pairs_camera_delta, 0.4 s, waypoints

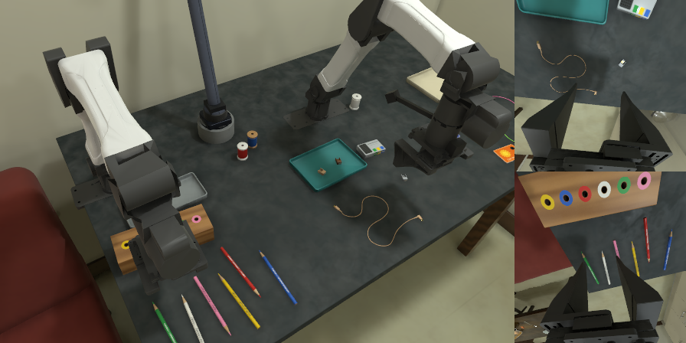R -165 151 719, 3 68 73, 88 -36 30, 52. L 343 -33 888, -4 69 72, 88 -31 34, 75. Camera 1507, 3 -67 -74

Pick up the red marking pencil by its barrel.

R: position x=+47 y=-33 z=+54 rotation rx=-9.3 ry=+0.3 rz=-6.8 grip=-12 | L: position x=-26 y=+9 z=-10 rotation rx=-2.0 ry=-0.7 rz=+4.7
